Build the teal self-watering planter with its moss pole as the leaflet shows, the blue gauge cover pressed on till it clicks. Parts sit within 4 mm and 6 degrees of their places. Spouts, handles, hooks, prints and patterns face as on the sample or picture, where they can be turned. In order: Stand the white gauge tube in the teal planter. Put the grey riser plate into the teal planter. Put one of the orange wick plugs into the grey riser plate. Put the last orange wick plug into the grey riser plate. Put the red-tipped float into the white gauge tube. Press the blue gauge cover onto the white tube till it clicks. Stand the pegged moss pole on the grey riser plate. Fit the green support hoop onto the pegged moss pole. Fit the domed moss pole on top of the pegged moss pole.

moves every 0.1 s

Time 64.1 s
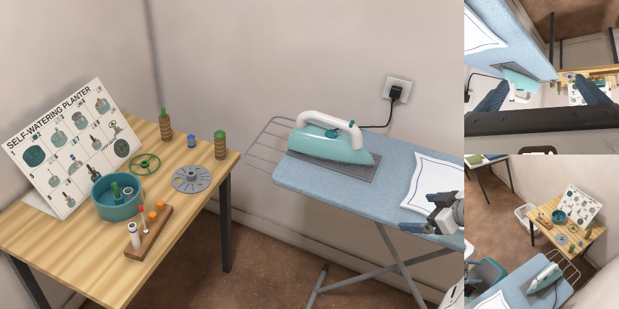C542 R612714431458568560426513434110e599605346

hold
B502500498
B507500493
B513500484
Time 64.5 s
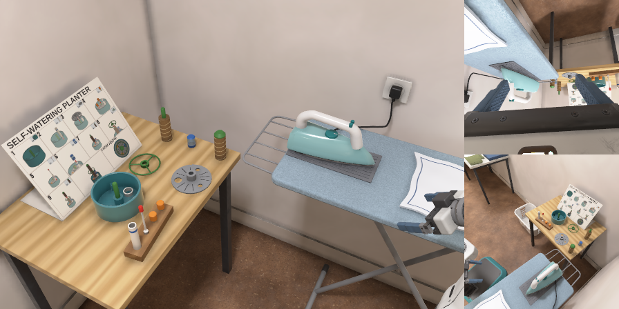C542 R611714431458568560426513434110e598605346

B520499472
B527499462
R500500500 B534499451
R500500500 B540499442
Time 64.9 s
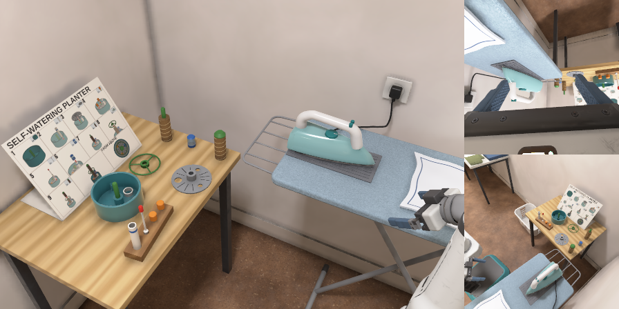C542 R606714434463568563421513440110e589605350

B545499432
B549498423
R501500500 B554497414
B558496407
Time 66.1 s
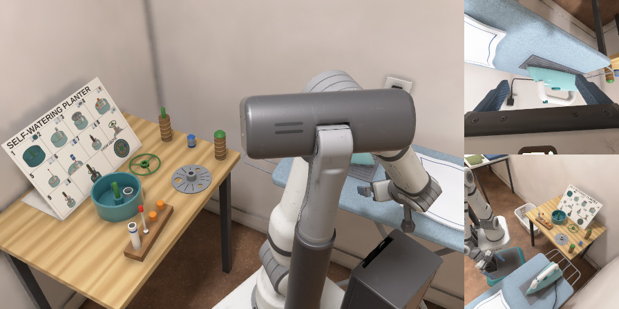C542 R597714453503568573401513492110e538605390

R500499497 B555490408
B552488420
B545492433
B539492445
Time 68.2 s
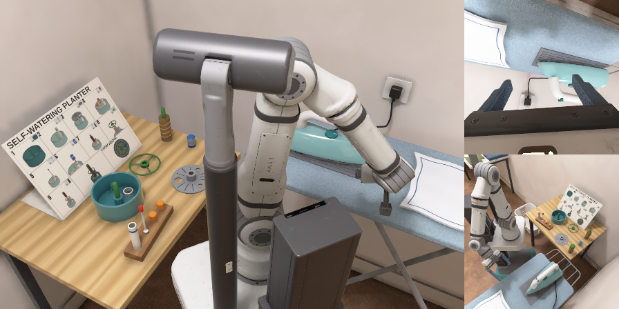C542 R596711464518570570402515510095e521604419

R477481527496482497460
R474479528496480497460
R472479527497480496463
R471480526497480496500
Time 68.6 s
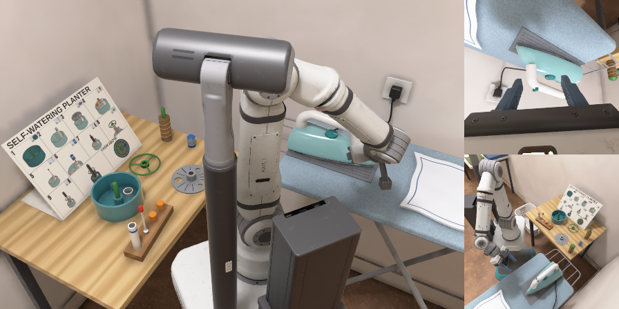C542 R585703475503573568403520483059e512604419

R470481525497480496500
R470482524497479496500
R469482522497480496500
R468483521497480496500
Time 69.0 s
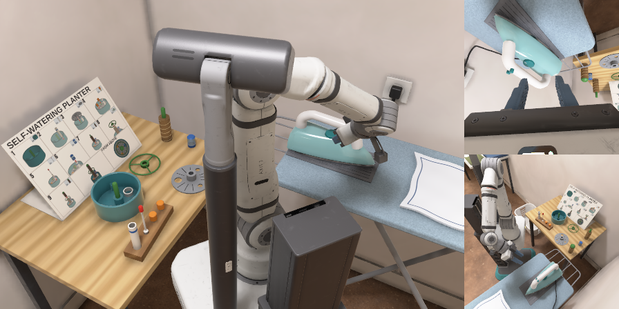C542 R573695485489577563413523456045e506604416

R468483519498480496500
R468485518498479496500
R467485516498480496500
R466486515498480496500
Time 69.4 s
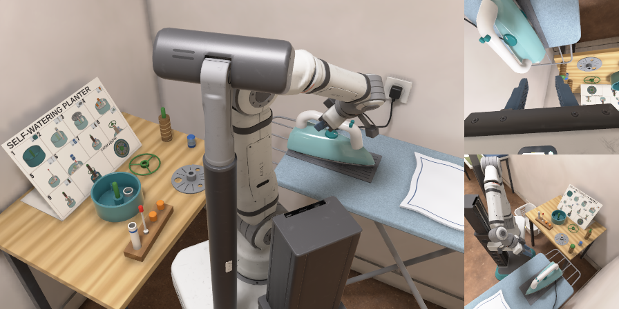C542 R559689493477580555431526432045e503605413

R466486513498480495500
R466487512498479495500
R466488511499480495500
R466489510499480496500
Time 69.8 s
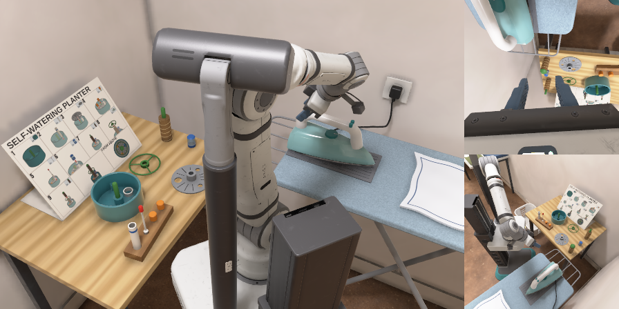C542 R545684498468584545455529415045e503605409

R466489508500480495500
R466490506500480495500
R465490505500480495500
R466490504499480495500
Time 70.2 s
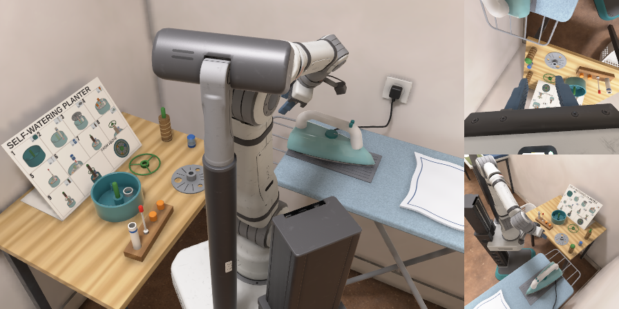C542 R533680500464586536480530407045e504605405

R466491503500480495500
R466492501500480495500
R466492500500479496500
R466493499500479495500
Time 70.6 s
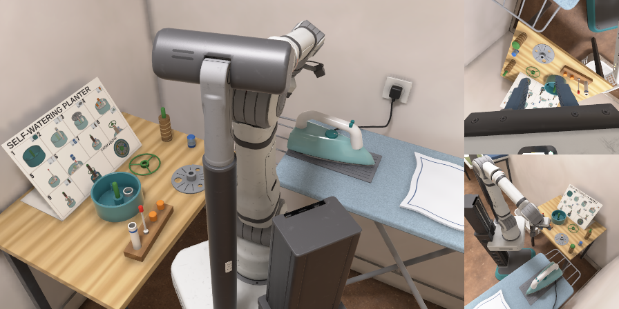C542 R517676501462590523513530405045e506606403

R466493498501480495500
R466494496502480495500
R468494495501480496500
R468494494501480496500
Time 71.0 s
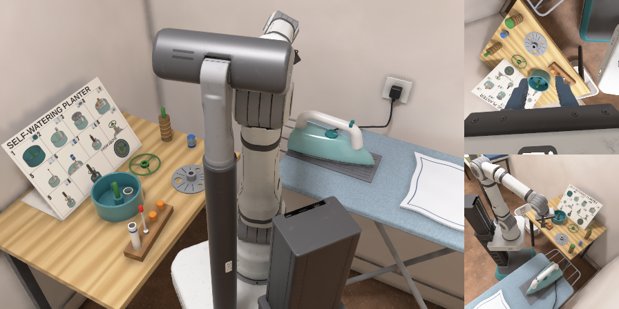C542 R503674500464592513542529414045e510606401

R468495493502480495500
R468495491502480495500
R469495490502480496500
R469496490502480496500
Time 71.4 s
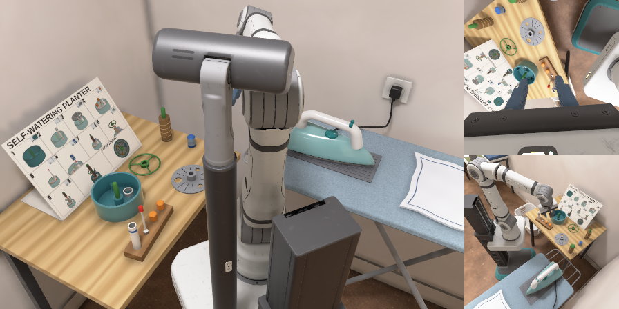C542 R490672496468594506566527430045e514606401

R469497488503480496500
R470497487503480496500
R471496486503480496500
R472497485503480496500
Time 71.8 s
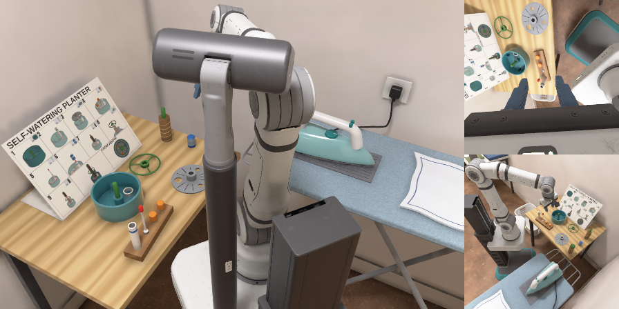C542 R479671492473596502583525450045e517606401

R472497484503480496500
R472498483503480496500
R473498482503480497500
R474498481503480497500
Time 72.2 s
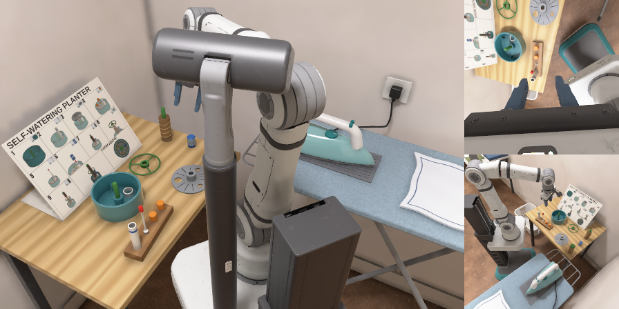C542 R466670484479598500596521480045e521606402

R475498480504480497500
R475499479504480497500
R476499478504480497500
R477499478504480497500
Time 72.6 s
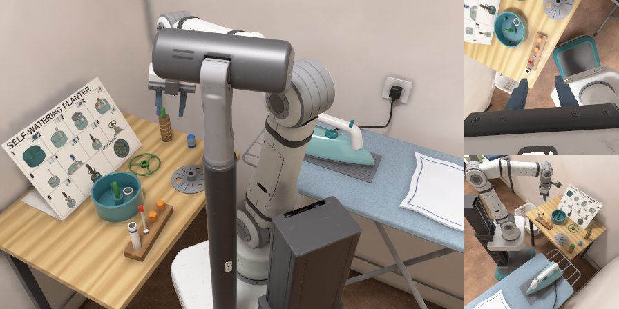C542 R456669475484599500598516509045e525606404

R478499477504480498500
R478499476504480498500
R479499475505480498500
R480500474505480498500
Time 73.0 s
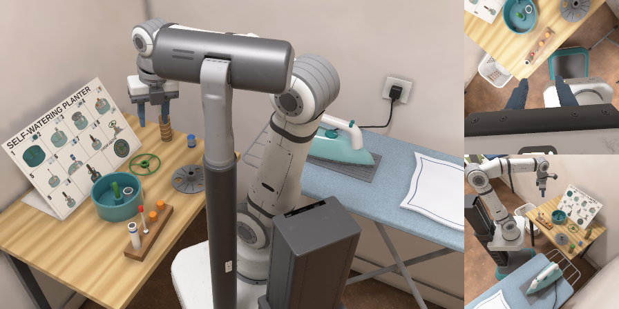C542 R447669466487599503592511537045e528606407

R481500473504480498500
R482500473504480498500
R482500472505480499500
R484500472505480499500
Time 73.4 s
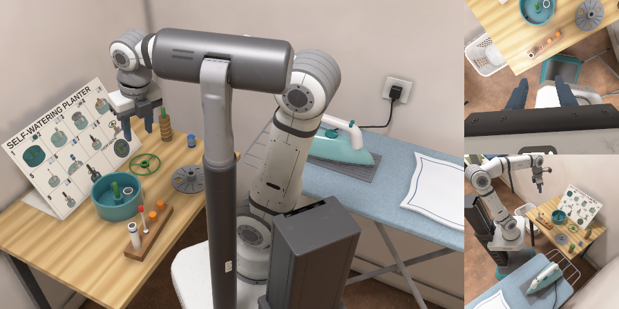C542 R440669456489599506580505560045e530606411

R486499473504482499500
R488500476504484499500
R491500482503488500500
R495500488502492500500
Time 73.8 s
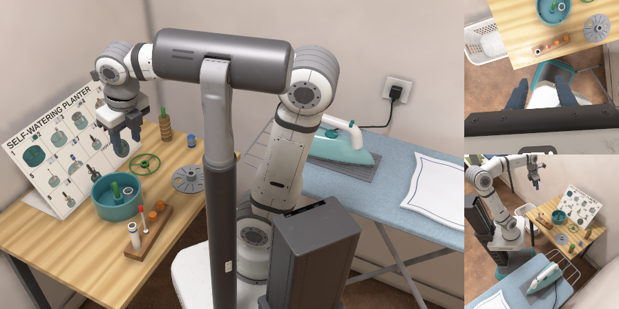C542 R435669445488599510564500577045e531606414

R498500494500496500500
hold
hold
hold
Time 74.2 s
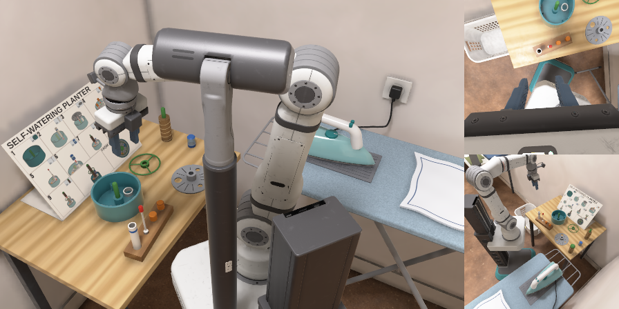C542 R434669444488599510562500579045e531606414

R499506501
R498515501
R496529502
R494540503500500501500
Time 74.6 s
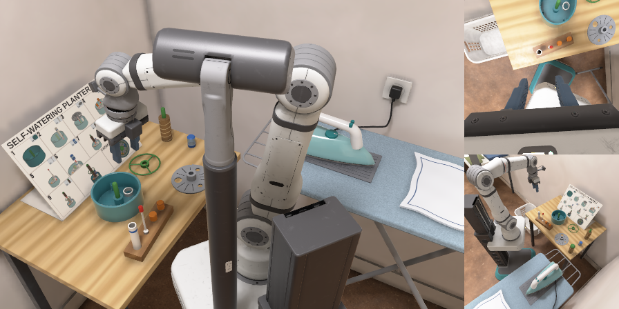C542 R433677445488599509562500579045e529606414

R493549503
R492552503
R492554504
R492554504501500501500
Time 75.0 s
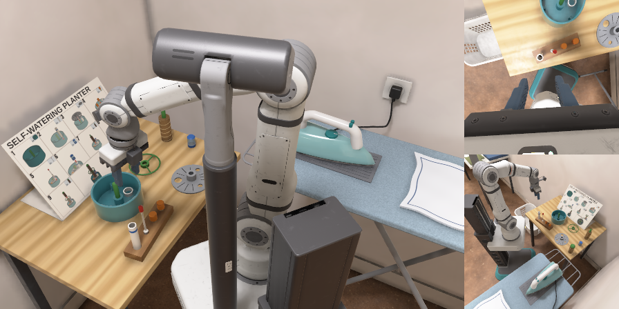C542 R430699447487599509562500579045e521604417

R493553504
R493553503
R492553504
R492553504500501501500
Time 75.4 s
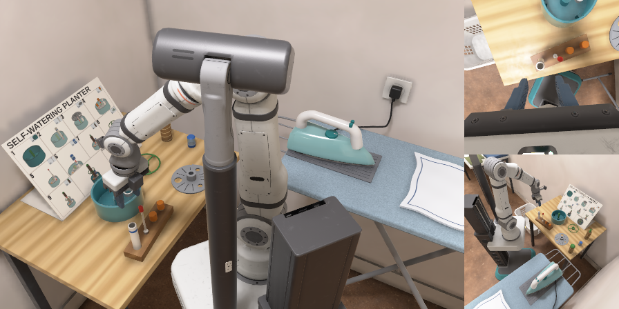C542 R427721448487599510562500579045e506604421

R493550503
R494546503
R494535502
R497522501501500500500
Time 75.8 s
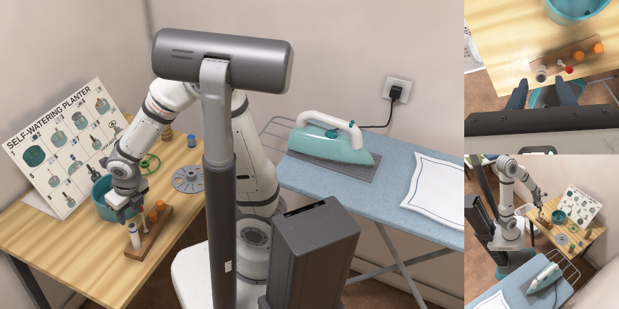C542 R424737449486599510562501578045e488607426

R499509500
R500503500
hold
hold
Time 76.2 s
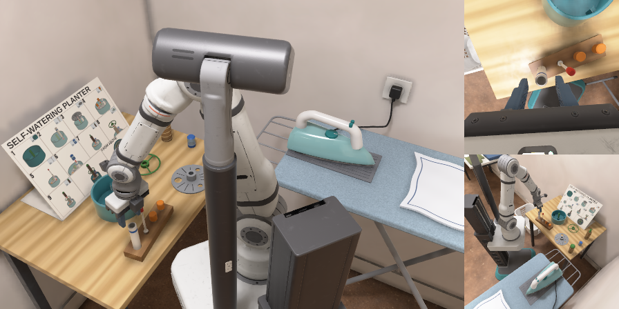C542 R424740449486598511562500578045e486608427

R500503500
R500508500
R500516500
R500522499
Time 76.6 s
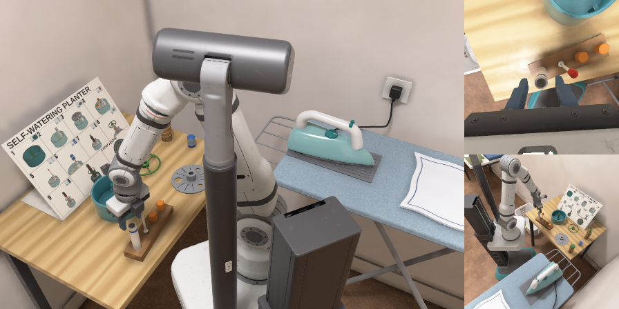C542 R424743449486598511562500578045e483609428

R501525499
R501525499
R501521500
R500516499
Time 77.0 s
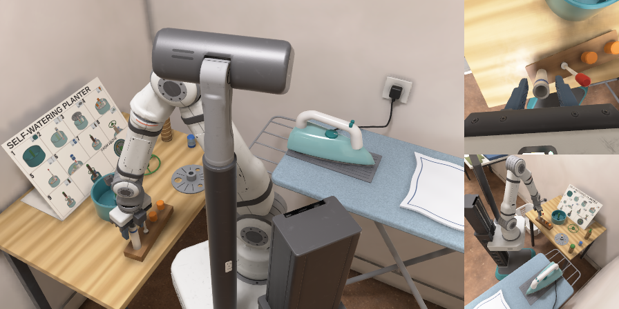C542 R424754449486598511562500578045e473613430

R500508500
hold
hold
hold
R500500500500500500460
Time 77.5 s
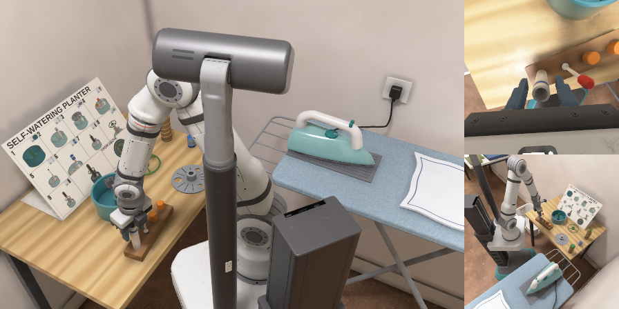C542 R424755449486598511562500578045e471614431

R500500500500500500460
R500500500500500500460
R500500500500500500462
hold
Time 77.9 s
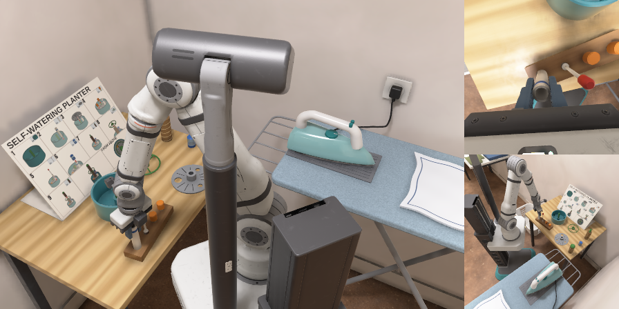C542 R424755449486598511562500578023e471614431

hold
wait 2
R500496500
R500491500
R500482500
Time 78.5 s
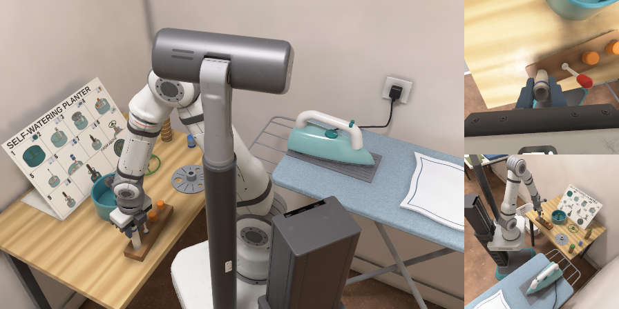C542 R424754449486598511562500578023e473613431

R500475500
R500471500
R499470501
R496471506
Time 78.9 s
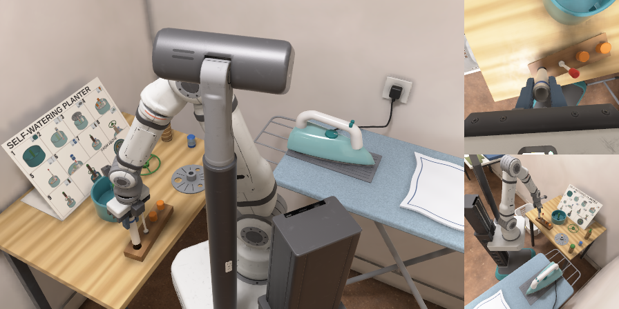C542 R424743449486598511562500578023e483609428

R493472512
R487475522
R482477530
R478479537
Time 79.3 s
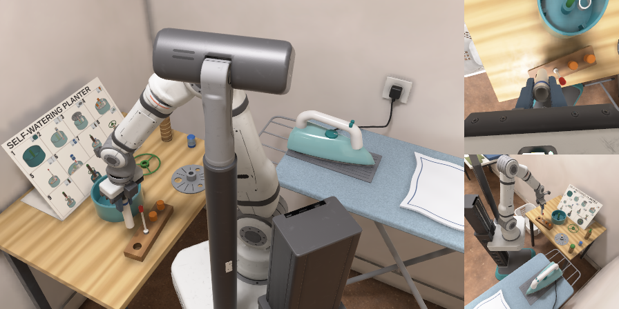C542 R419732457486598511562500578023e488608428

R476480541500501500500
R475481543
R474482544
R476484545500500500500
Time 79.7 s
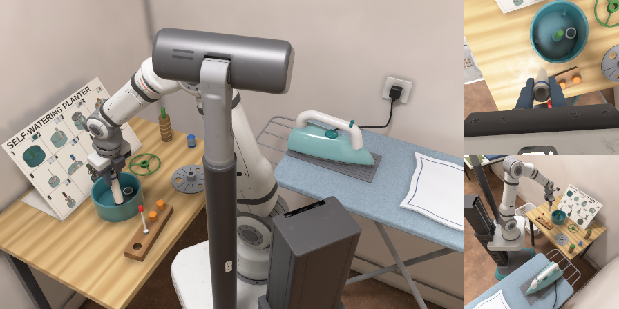C542 R409724474487599511563500578023e483610434

R481489545
R489498545500501500500
R496507545
R502514545
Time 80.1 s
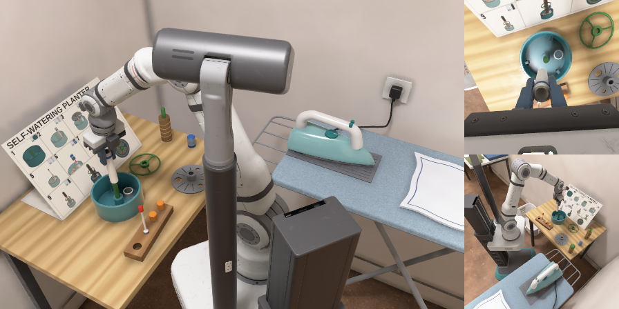C542 R404722493487599510564500577023e477614444

R506517542500500500500
R506514531
R505510519
R502504509
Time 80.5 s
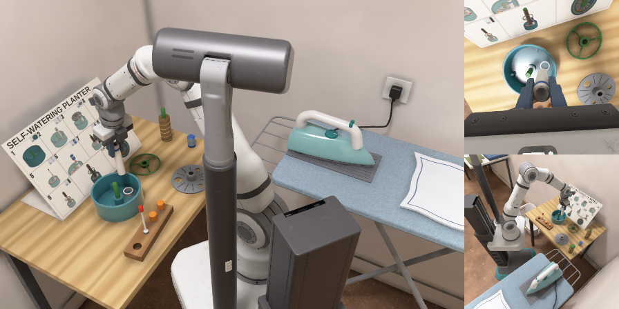C542 R406728506487599510564501577023e473618452

R501501503
hold
hold
hold
R501505500
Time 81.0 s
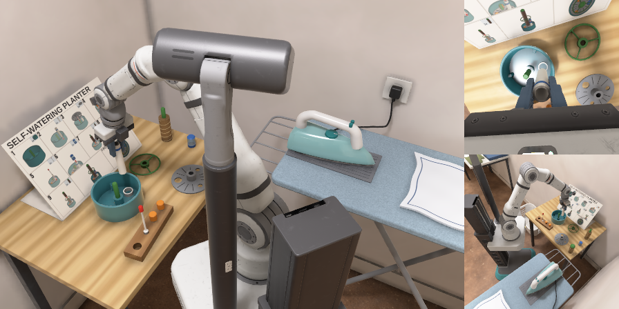C542 R407729507487599510564500577023e473619452

R502513500
R501523500
R500531500
R500535500
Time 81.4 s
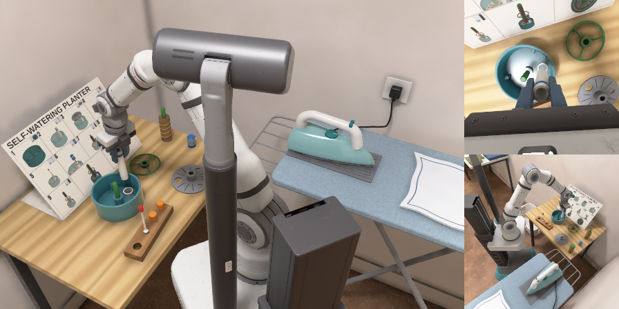C542 R407737507487599510564500577023e470621455

R501534500
R501526500
R500517500
R500508500
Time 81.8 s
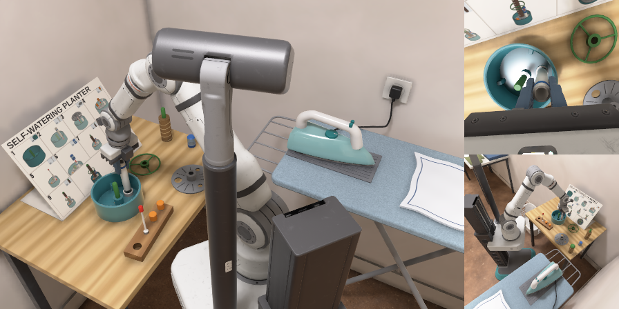C542 R407748507487599510564500577023e465626459

hold
hold
R501502499
R501506499
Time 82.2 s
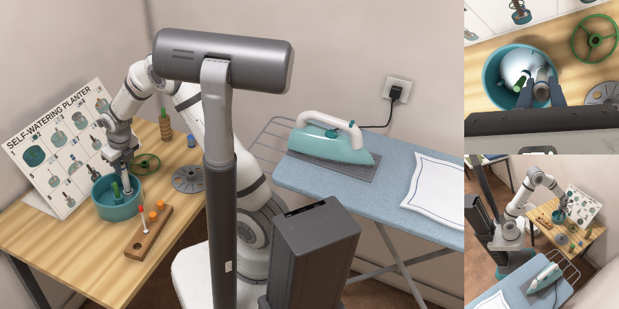C542 R407749507487599510564500577023e465626459

R501508499
R500509500
R500508500
R500507500
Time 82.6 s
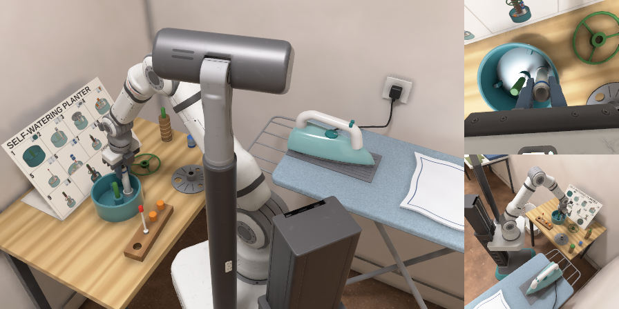C542 R407753507487599510564500577023e464628460

R500504500
hold
R500500500
hold
R500500500500500501511
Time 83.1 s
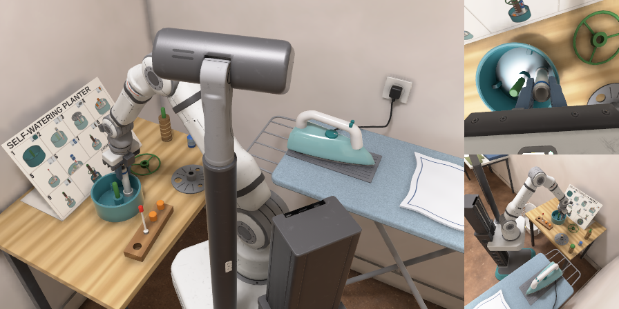C542 R407754507487599510564500577023e463628461

hold
hold
hold
hold
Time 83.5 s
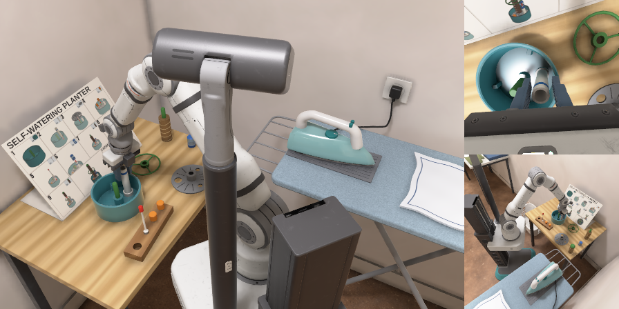C542 R407754507486599510564501577034e463628461

hold
hold
hold
hold
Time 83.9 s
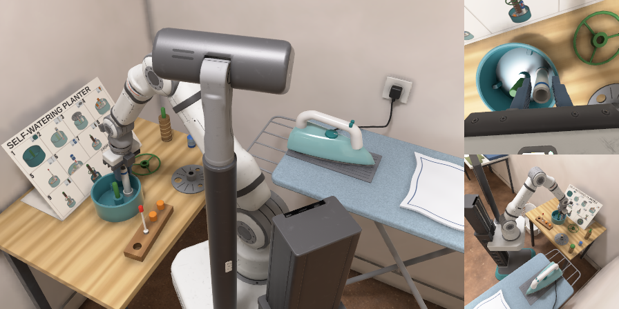C542 R407754507486599510564501577034e463628461

hold
hold
hold
hold
R500495499
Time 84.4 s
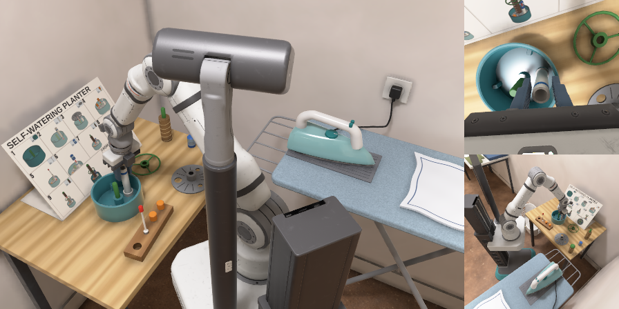C542 R407754507486599510564501577034e463628461

R500489499
R500479500
R501471500
R502467501
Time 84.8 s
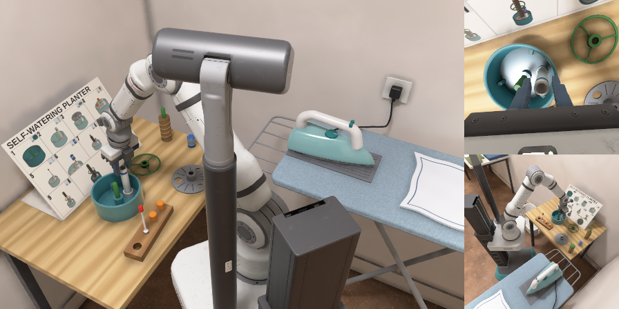C542 R407748507486599510564501577034e467625458

R506469502500498499520
R518480506500492499500
R531492510499487499500
R540503514499484499500
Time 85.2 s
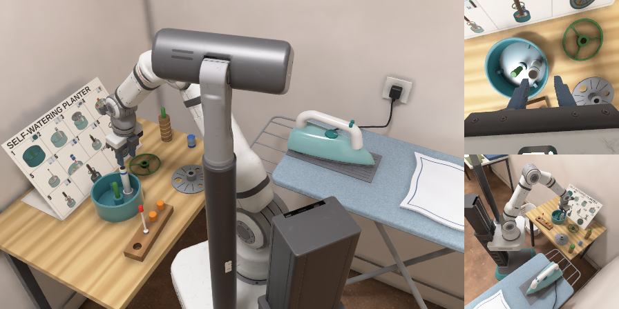C542 R414738509487599509556500583045e474620456

R542511515499482499500
R542518514499481498500
R541523513499480498500
R540526513500480498500
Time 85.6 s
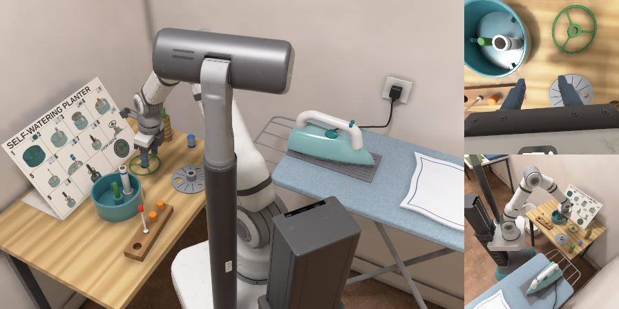C542 R431744515487599504532500595054e479620462

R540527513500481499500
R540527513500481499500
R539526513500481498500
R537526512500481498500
